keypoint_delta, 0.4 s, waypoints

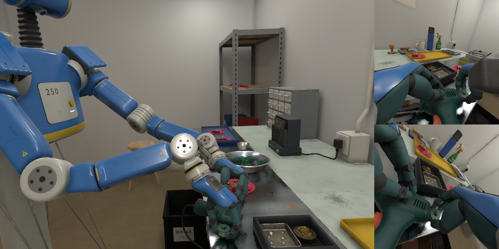R 77 374 526, 3 100 -4, 76 -4 -65, 20, tips 7 30 123, 25 64 125, 5 64 124. L 114 342 606, -21 64 -74, -94 8 34, 0, tips 15 -40 124, 21 -51 125, 4 -45 122. Base. Camera 582, -1 20 98, 100 4 0

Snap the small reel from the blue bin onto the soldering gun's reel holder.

R502501497505499494483501513t513541480i495479492m500480491 L500505501498502502498502502t501497499i500503499m500496502 B500500500
